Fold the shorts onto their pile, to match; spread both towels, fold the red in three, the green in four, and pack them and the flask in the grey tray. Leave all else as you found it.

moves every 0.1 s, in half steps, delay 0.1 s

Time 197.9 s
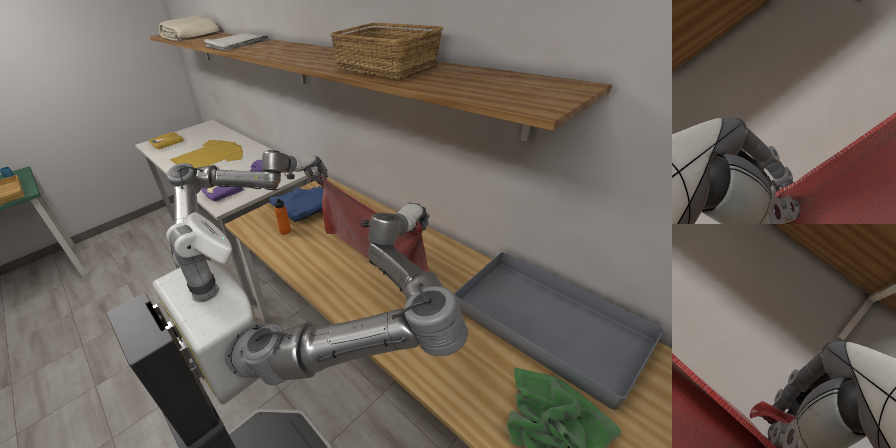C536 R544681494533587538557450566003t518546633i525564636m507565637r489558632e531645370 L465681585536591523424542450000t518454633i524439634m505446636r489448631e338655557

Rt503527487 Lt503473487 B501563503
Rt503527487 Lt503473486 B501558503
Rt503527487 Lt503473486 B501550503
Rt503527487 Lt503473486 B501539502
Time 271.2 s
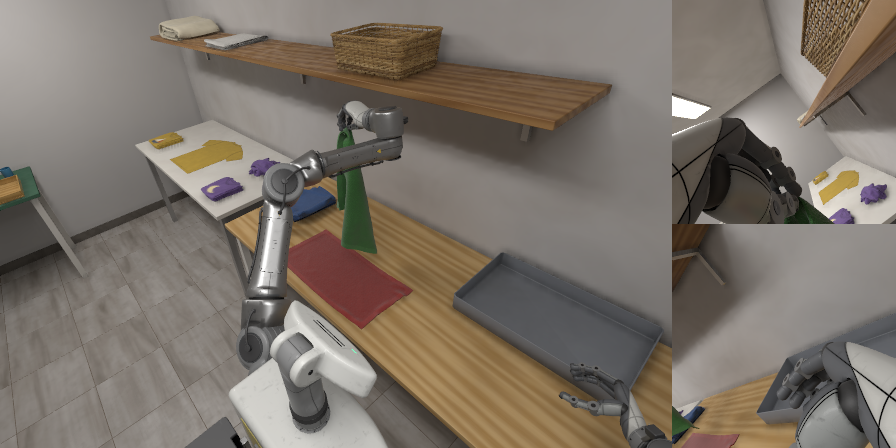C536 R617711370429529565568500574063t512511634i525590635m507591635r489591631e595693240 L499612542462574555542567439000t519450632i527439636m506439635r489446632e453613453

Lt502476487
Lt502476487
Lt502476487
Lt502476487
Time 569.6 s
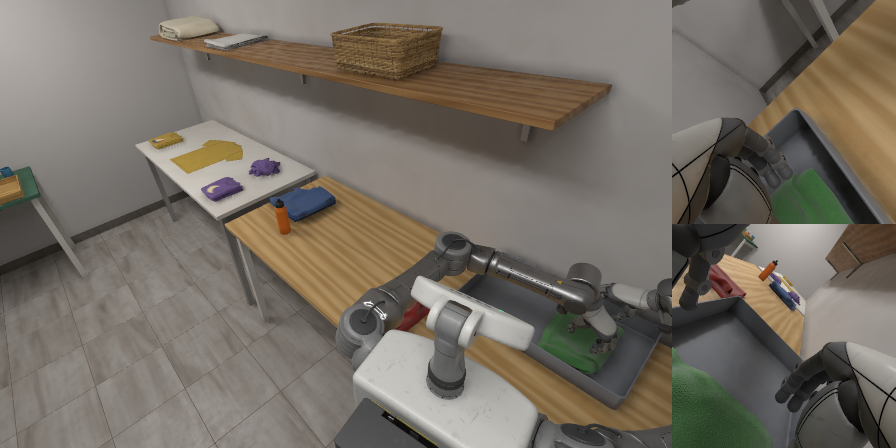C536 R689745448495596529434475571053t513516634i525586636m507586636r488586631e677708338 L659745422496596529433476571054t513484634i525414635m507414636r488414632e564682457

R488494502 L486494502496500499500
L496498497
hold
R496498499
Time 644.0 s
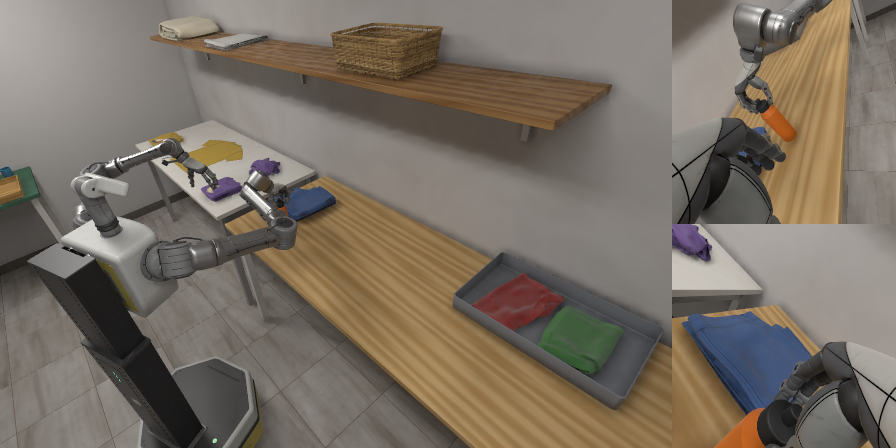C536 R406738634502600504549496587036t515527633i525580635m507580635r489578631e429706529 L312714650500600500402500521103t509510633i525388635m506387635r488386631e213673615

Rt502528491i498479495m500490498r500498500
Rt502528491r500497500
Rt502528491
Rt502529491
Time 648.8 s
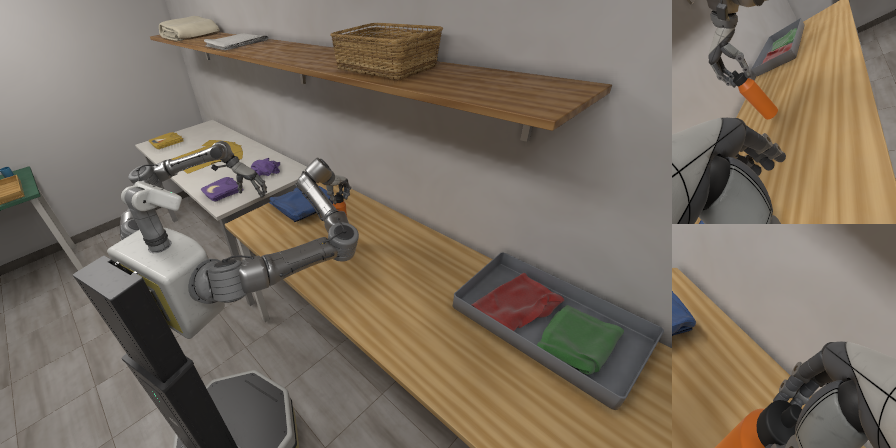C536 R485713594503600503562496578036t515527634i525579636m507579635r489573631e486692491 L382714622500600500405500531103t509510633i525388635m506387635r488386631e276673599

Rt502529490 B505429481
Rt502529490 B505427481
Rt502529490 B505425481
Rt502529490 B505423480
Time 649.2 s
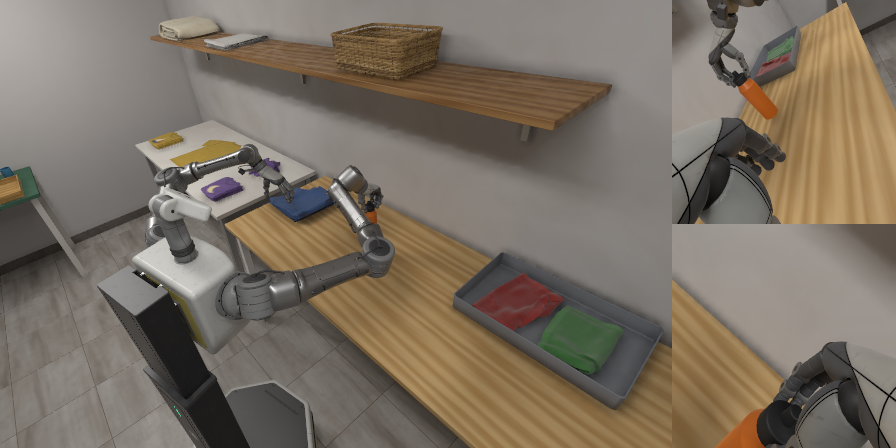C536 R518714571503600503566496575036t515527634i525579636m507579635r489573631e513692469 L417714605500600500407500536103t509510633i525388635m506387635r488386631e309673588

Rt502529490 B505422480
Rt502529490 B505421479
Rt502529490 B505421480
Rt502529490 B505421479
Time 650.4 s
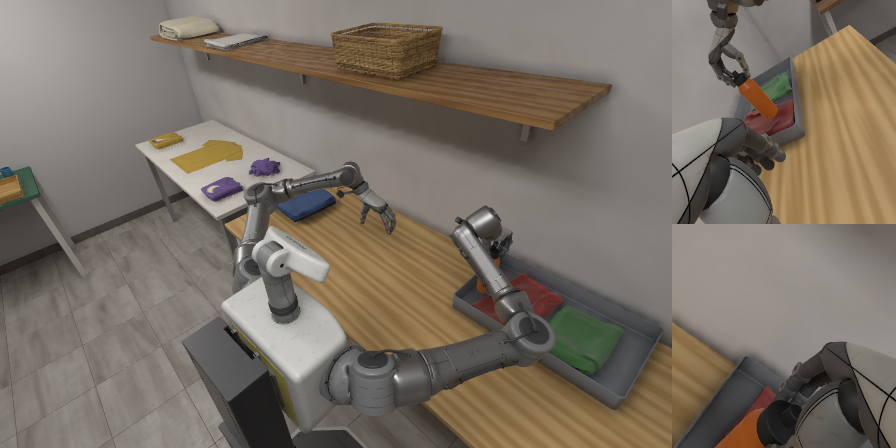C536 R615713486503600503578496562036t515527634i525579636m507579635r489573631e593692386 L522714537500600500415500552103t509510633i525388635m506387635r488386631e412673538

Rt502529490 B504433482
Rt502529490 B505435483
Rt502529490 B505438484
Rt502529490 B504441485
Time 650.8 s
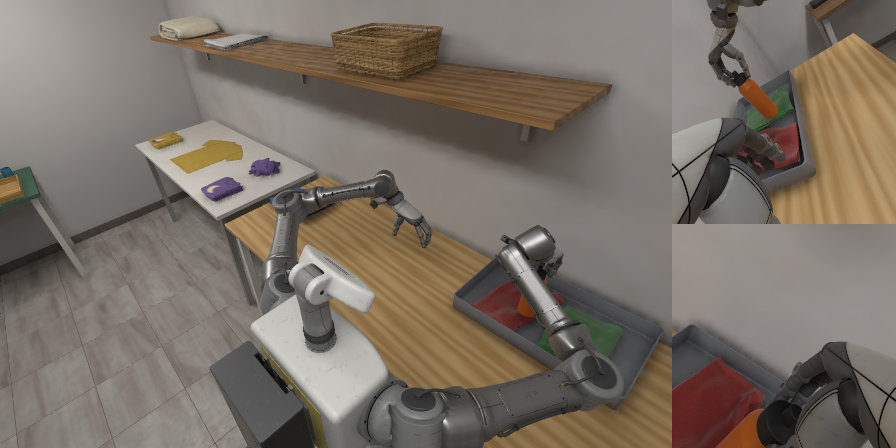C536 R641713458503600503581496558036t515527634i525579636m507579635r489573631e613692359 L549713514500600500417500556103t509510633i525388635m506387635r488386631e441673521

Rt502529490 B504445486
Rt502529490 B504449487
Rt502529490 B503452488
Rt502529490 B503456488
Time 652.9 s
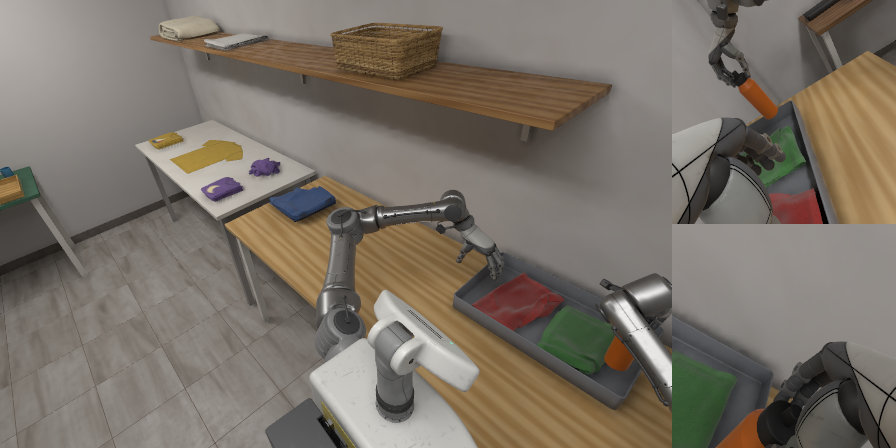C536 R680714410504600502586496551036t515527633i525579636m506579635r489573631e646692310 L594714472500600500422500563103t509510633i525388635m506387635r488386631e489673486

Rt501529490
R499498496t501529490
R496504489t501529490
R491510480t501529490
R489520470t501529490
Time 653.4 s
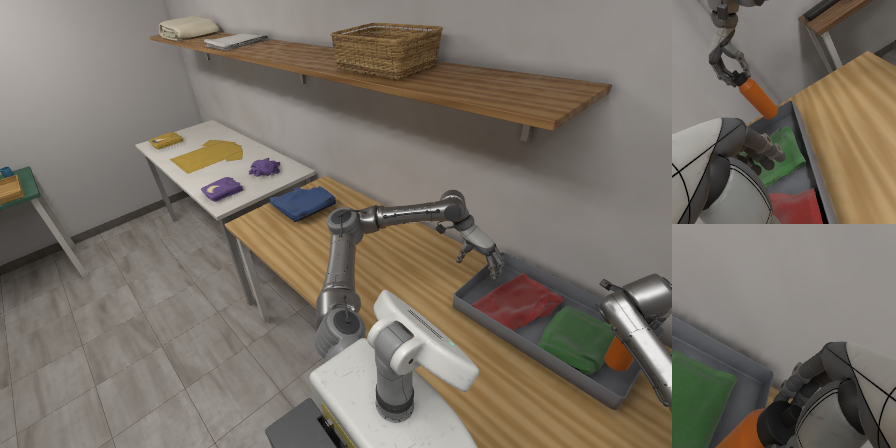C536 R680714409504600502586496551036t515527634i525579636m506579635r489573631e646692309 L594714472500600500422500563103t509510633i525388635m506387635r488386631e489673486

R489528466t501529490
R492532472t501529490
R494534485t501529490
R495538493t501529490
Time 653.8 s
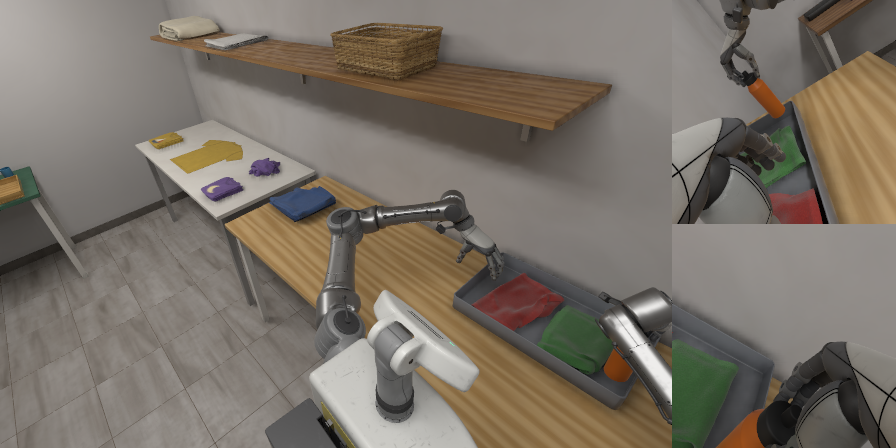C536 R678719404504600503586495551036t515527634i525579636m506579635r489573631e647696303 L594713472500600500422500563103t509510633i525388635m506387635r488386631e489673486

R497540495500502500500t501529490
R499542496t501529490
R499542496t501529490
R499536496t500529490
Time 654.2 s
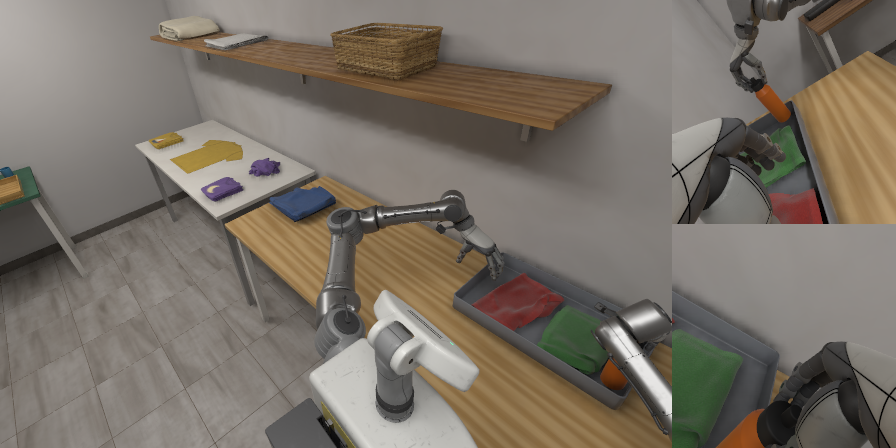C536 R677728403504600502586496551036t515527634i525579636m506579635r489573631e646701302 L594714472500600500422500563103t509510633i525388635m506387635r488386631e489673486

R498528498t500529490
R498518498t500529490
R498512498t500529490
R498508498t500529490
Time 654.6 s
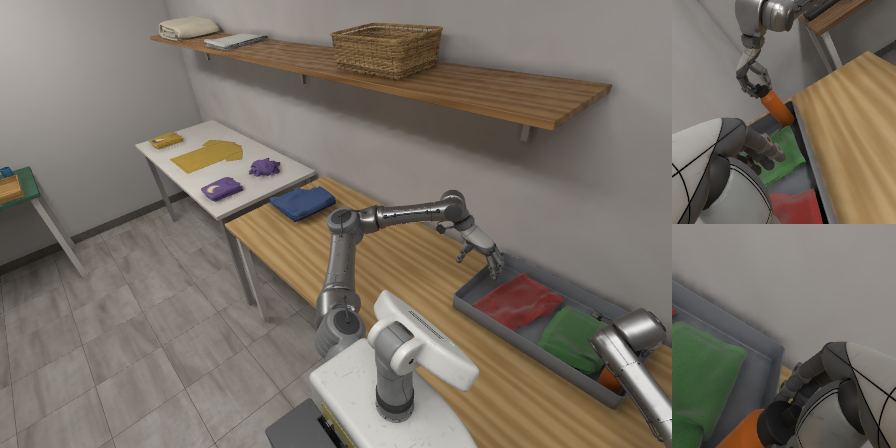C536 R677734403504600502586496551036t515527634i525579636m506579635r489573631e645705301 L594714472500600500422500563103t509510633i525388635m506387635r488386631e489673486

R498506498t500529490
R498506498t500529490
R498504498t500529490
R498502498t500529490m501491497
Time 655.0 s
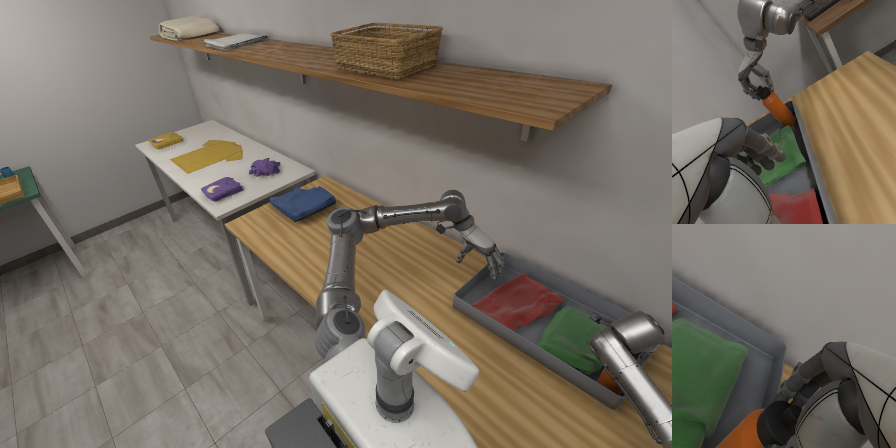C536 R677736403504600502586496551036t515527634i525579636m506579635r489573631e645706301 L594714472500600500422500563103t509510633i525388635m506387635r488386631e489673486

R498500498t500529490
Rt500529490
Rt500529491
Rt500529491
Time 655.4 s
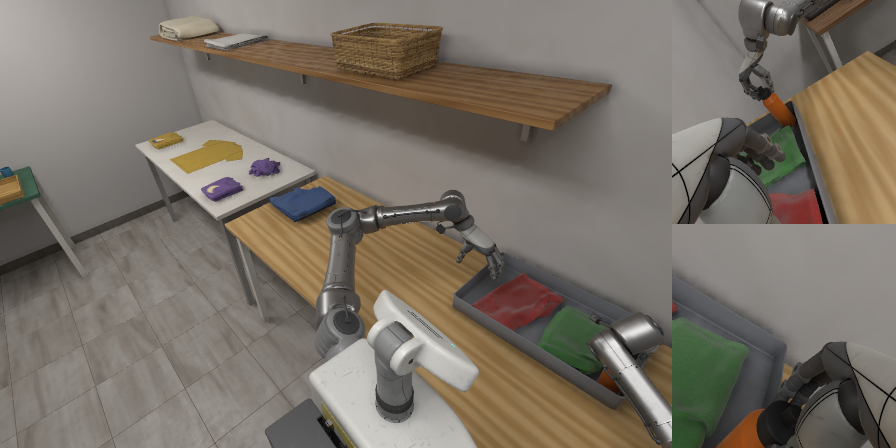C536 R677737403504600502586496551036t515527634i525578636m507579635r489573631e645707301 L594714472500600500422500563103t509510633i525388635m506387635r488386631e489673486

Rt500529491
Rt500521494i499485496m500494498
Rt500506499i500496500m500498500
Rt500499500i500501500m500501500
Rr500501500
Ri499501500m500501500r500502500
Rt500500499m500501500
Rt500498500i500503500m500503500r500504500
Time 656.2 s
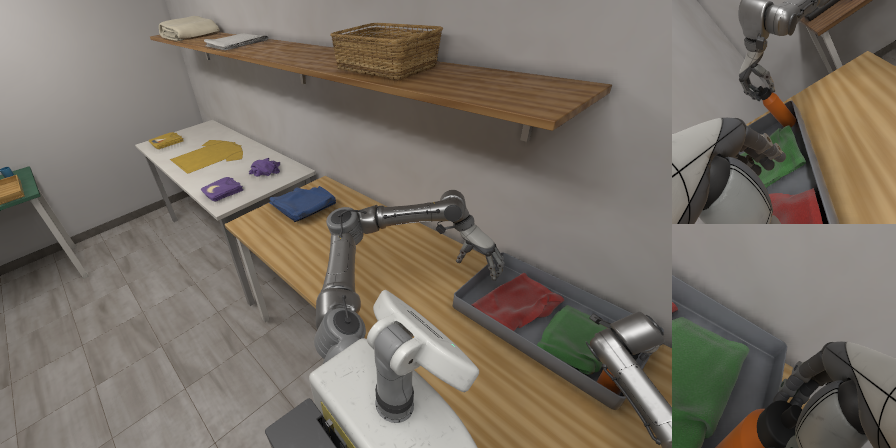C536 R677737403504600502586496551040t514524634i525581636m507581635r489574631e645707301 L594714472500600500422500563103t509510633i525388635m506387635r488386631e489673486

Rt499494500i500505500m500505500r500507500
Ri500504499r500507500
Ri500500499m499502500r500505500
Rt499497500i500500499m499501500r500504500
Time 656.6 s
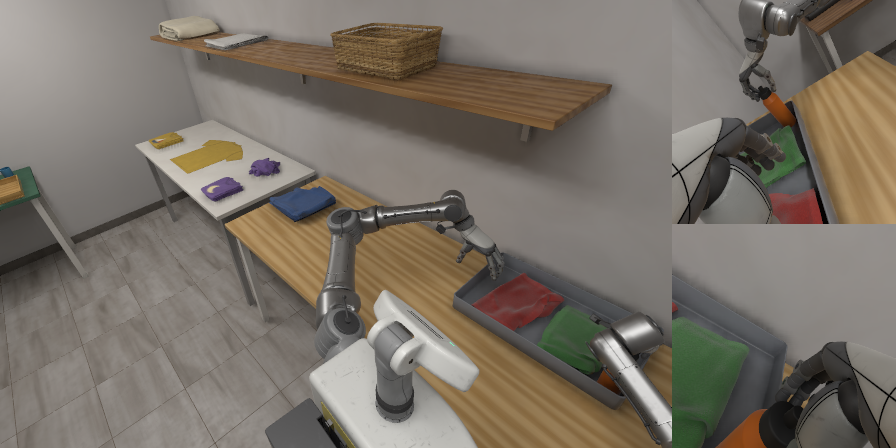C536 R677737403504600502586496551050t513519634i525585635m507586635r489582631e645707301 L594714472500600500422500563103t509510633i525388635m506387635r488386631e489673486

Rt499497500i500501500m499501500r500504500
hold
Rt499496500i500504501m500503500r500505500
hold
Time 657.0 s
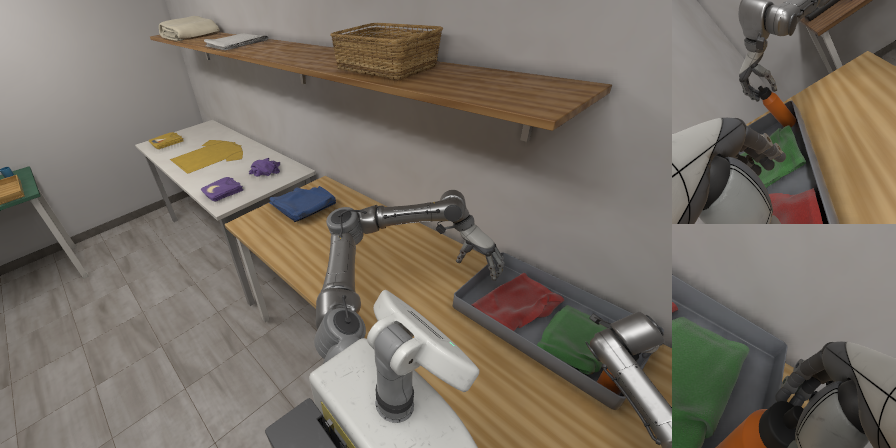C536 R677737403504600502586496551053t513516634i525585635m506586635r489586631e645707301 L594714472500600500422500563103t509510633i525388635m506387635r488386631e489673486

hold
hold
Rt499496500i500503500m500503500r500503500
hold
hold
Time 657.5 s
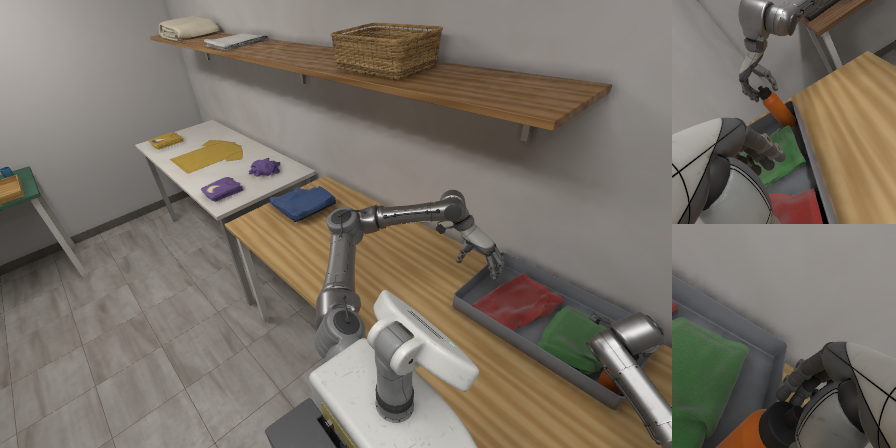C536 R677737403504600502586496551062t512512634i525590636m506590635r489590631e645707301 L594714472500600500422500563103t509510633i525388635m506387635r488386631e489673486

Rt500499500
hold
R498496498t500499500i500502500m500502500r500502500
R498490498e503488507
R498482498t500499500
R500470498t499497500i500503500m500503500r500503500
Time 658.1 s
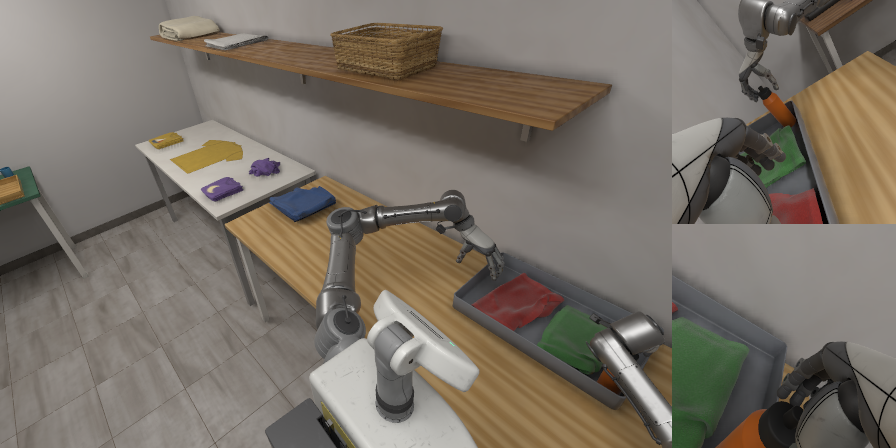C536 R677737403504600502586496551067t512509634i525592636m506593635r489593631e645706301 L594714472500600500422500563103t509510633i525388635m506387635r488386631e489673486

R498464498t500498500i500502500m500502500r500502500
R498460498t499495500i500505500m500505500r500505500
R498462498t500498500i500502500m500501500r500502500
R498462498t499495500i500504500m500504500r500504500
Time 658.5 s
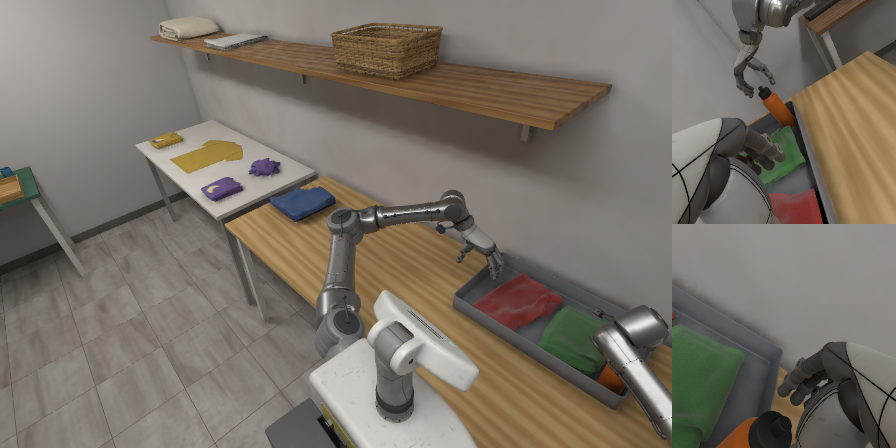C536 R677730403504600503586496551072t511507634i525595636m506596635r489596631e646702301 L594714472500600500422500563103t509510633i525388635m506387635r488386631e489673486

R498460498t500498500i500502500m500502500r500502500
R492456499500500502500t499495500i500505500m500505500r500505500
R482456497498500502500t500498500i500502500m500502500r500502500
R468456497497500504500t499495500i500504500m500505500r500504500
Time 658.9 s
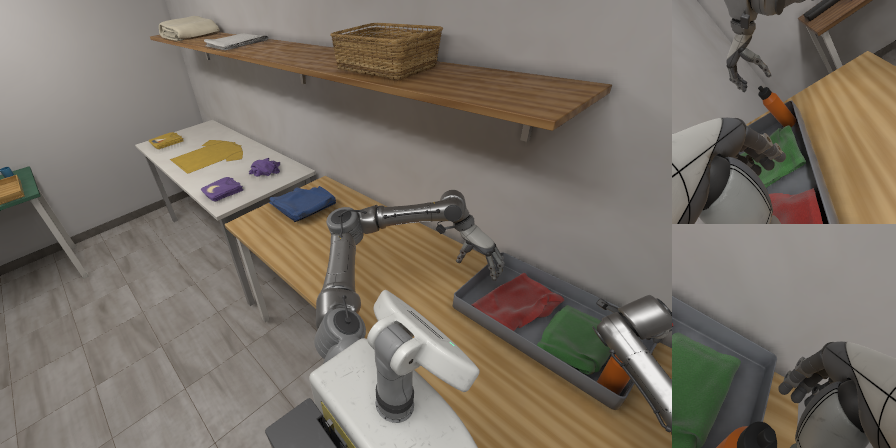C536 R677722403503600502586496551081t511503634i525599636m506599635r489600631e646698302 L594714472500600500422500563103t509510633i525388635m506387635r488386631e489673486

R458456497497500504500t500498500m500502500r500502500
R452460498497500504500t499495500i500505500m500505500r500505500
R449468500t500498500i500502500m500502500r500503500
R449476504t499495500i500505500m500505500r500505500e500486514
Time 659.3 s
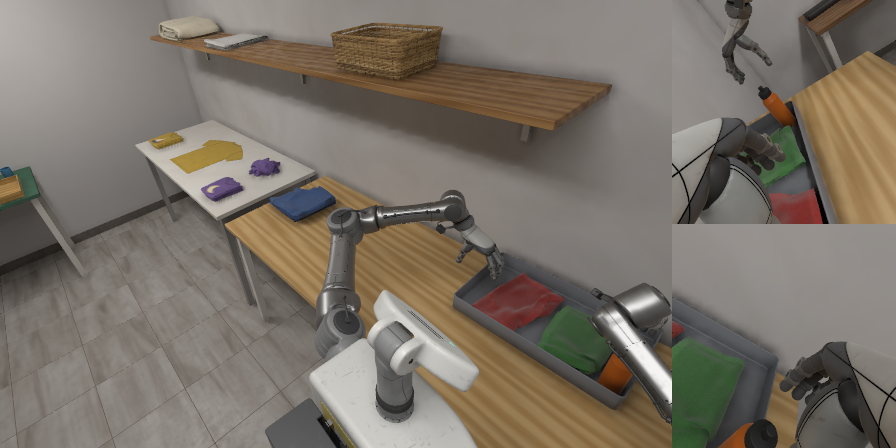C536 R669714402501600501586499551089t510498634i525604636m506604635r489604631e647694304 L593714472500600500422500563103t509510633i525388635m506387635r488386631e489673486

R446482506500500502500t500498500i500502500m500503500r500503500
R444484507t499496500i500504500m500505500r500504500
R442484509m500503500
R438486510t500498499i500503499m500503500r500503500
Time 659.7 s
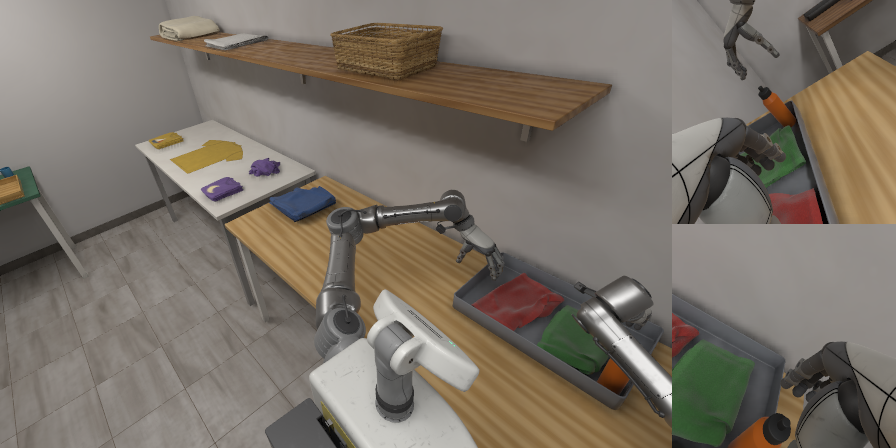C536 R658710404500600501586499551099t509493634i525608636m507608635r489609631e647692307 L594714472500600500422500563103t509510633i525388635m506387635r488386631e489673486

R433488512t500498499m500502500e498478524
R431490515i499502500r500502500e500450524
R433490515t500499500e500442522
R443494513t500499500m500501500r500501500e496460522
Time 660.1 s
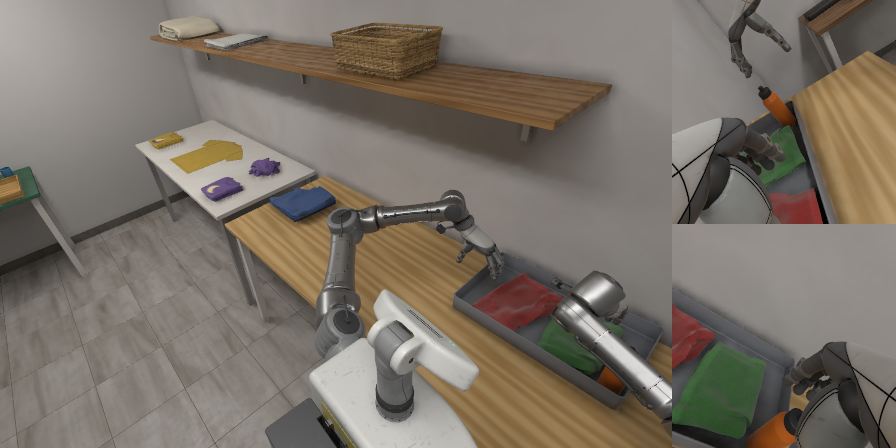C536 R645708407501600501586499551104t509491633i525612635m507612635r488612631e646687312 L594714472500600500422500563103t509510633i525388635m506387635r488386631e489673486

R458496509e497470516
R477500502
hold
hold
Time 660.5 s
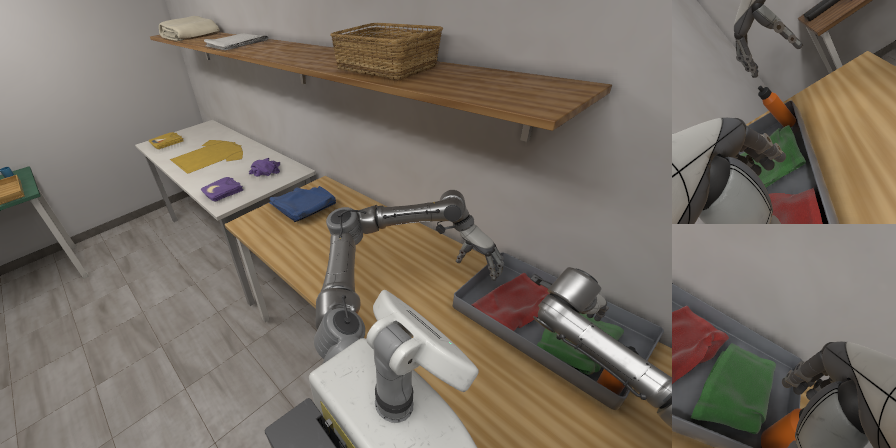C536 R636707409501600500586499551104t509490633i524610635m507612635r488613631e646680315 L593714472500600500422500563103t509510633i525388635m506387635r488386631e489673486

hold
hold
hold
hold
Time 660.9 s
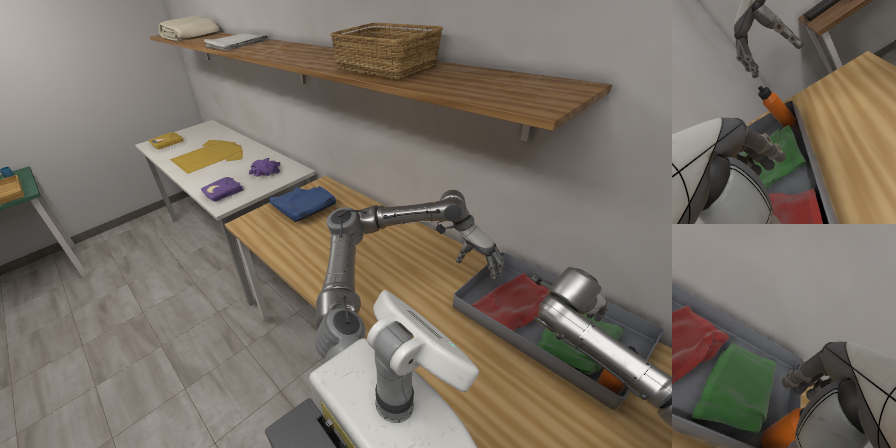C536 R636707409500600500586500551104t509490633i524610635m507612635r488613631e646680315 L594714472500600500422500563103t509510633i525388635m506387635r488386631e489673486

hold
hold
hold
hold
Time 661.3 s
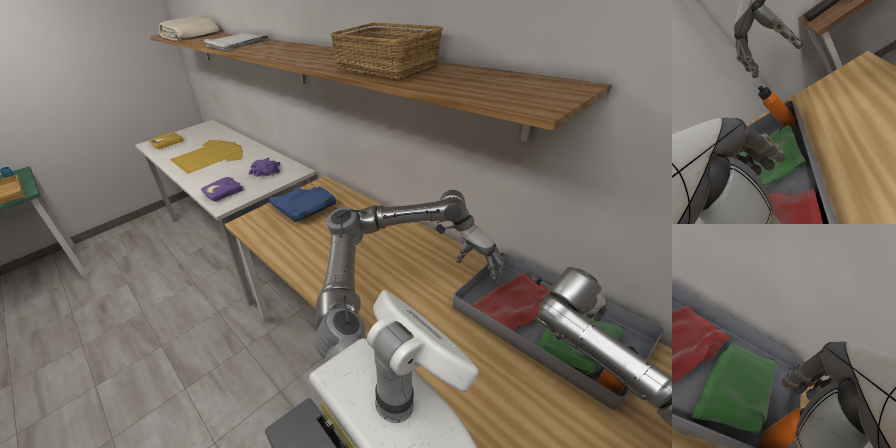C536 R636707409500600500586500551104t509490633i524610635m507612635r488613631e646680315 L593714472500600500422500563103t509510633i525388635m506387635r488386631e489673486

hold
hold
hold
hold
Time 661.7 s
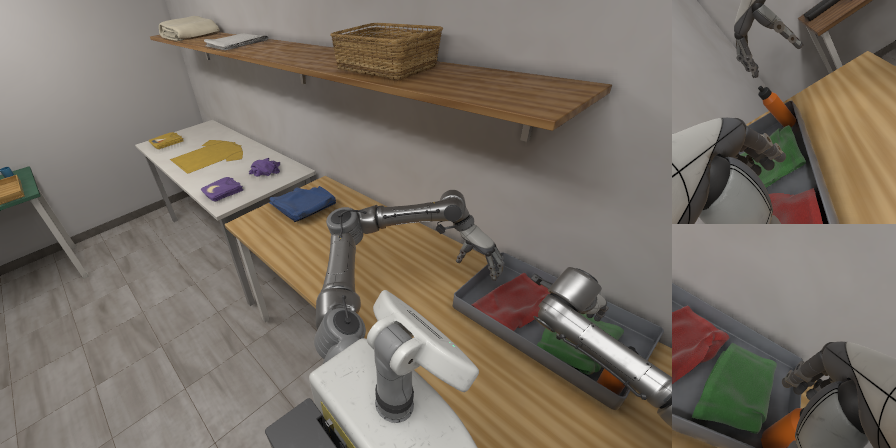C536 R636707409500600500586500551104t509490633i524610635m507612635r488613631e646680315 L593714472500600500422500563103t509510633i525388635m506387635r488386631e489673486

done
